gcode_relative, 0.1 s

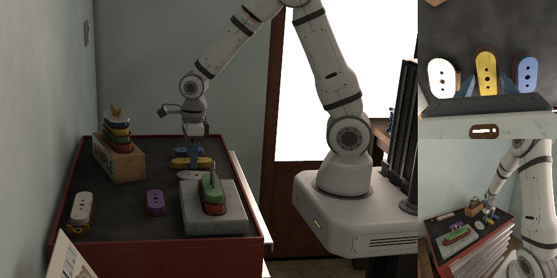R 450 -170 980, 1 -1 -100, -2 -100 1, 58. Base. Camera 691 1250 1568, -19 -92 -34, -98 19 3

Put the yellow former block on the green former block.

G91 G1 X-0.1 Y0.0 Z-0.5 A0.0 B0.0 C0.0 S29.5
